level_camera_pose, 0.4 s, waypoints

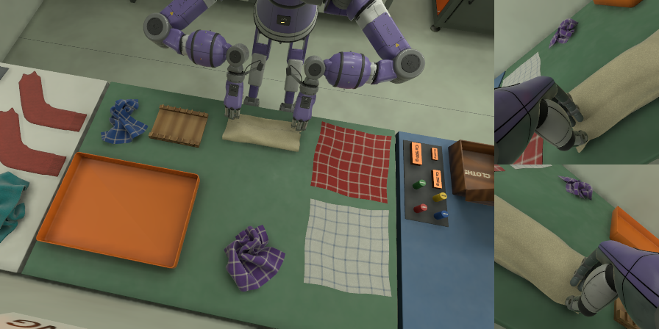R -22 931 602, 0 100 3, -19 3 -98, 16, tips 15 31 124, 21 62 125, 4 62 125, -13 63 122. L 206 931 559, 0 100 2, 19 -2 98, 16, tips 15 -31 125, 21 -62 126, 4 -62 125, -12 -63 122. Base. Camera 971, 2 93 38, 100 -2 0
R495733401500600503481503402016t500500500i500500500m500500500r500500500 L551733390500600502519498598016t500500500i500500500m500500500r500500500 B500500500

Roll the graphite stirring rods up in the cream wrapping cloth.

R495731400500600504481504402016m500499500 L551731389501600503519497598016
